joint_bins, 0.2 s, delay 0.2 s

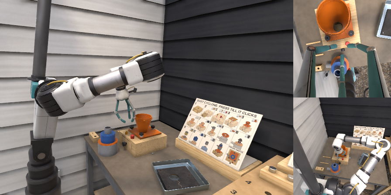R joints 125 35 -104 119 -86 78 34, 475 -48 207, 27 2 -96, -63 -75 -19, 40, tips 0 -26 199, 23 13 200, -22 13 199. Torso joints 241. Base. Camera -25 -962 579, 55 81 -22, 83 -56 4

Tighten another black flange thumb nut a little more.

125 116 131 119 128 133 75 58 128 128 128 128 128 128 128 128 128 128 128 128 128
